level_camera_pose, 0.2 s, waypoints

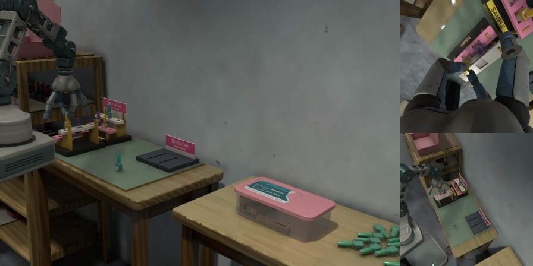R -529 472 1830, 0 100 0, 76 -1 -64, 8, tips 0 -13 156, 97 0 156, 0 13 157, -98 0 156. Camera 635, 1 28 96, 100 -4 0
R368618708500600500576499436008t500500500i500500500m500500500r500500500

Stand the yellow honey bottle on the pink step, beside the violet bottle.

R368622708500600500577500436000t500509495m500485491r499500499
